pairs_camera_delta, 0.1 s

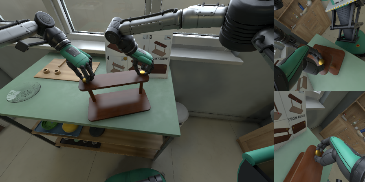R 26 -92 518, -2 66 75, 98 -13 15, 18, tips 17 30 124, 24 63 125, 6 63 125, -10 43 56, -22 42 51. L -229 -55 475, -1 66 75, -92 -30 26, 18, tips 16 -30 124, 24 -65 126, 6 -62 125, -10 -43 56, -22 -42 51. Base. Head -11 41. Camera 495, 3 -67 -75

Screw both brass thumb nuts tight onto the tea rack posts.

R: position x=+0 y=-1 z=+0 rotation rx=-0.3 ry=+8.3 rz=+9.3 grip=-15 thumb thumb_x=+2 thumb_y=+11 thumb_z=-3 index index_x=-1 index_y=-5 index_z=-1 middle middle_x=+0 middle_y=-5 middle_z=-2 ring ring_x=+0 ring_y=+0 ring_z=+1 little little_x=+0 little_y=+0 little_z=+0 | L: position x=+0 y=+0 z=+0 rotation rx=-0.3 ry=+7.9 rz=+10.4 grip=-15 thumb thumb_x=-1 thumb_y=-8 thumb_z=-2 index index_x=-1 index_y=+7 index_z=-2 middle middle_x=+0 middle_y=+2 middle_z=+0 ring ring_x=+0 ring_y=+0 ring_z=+0 little little_x=+1 little_y=+0 little_z=+1 | base forward=+0 left=+0 turn_left=+0.0
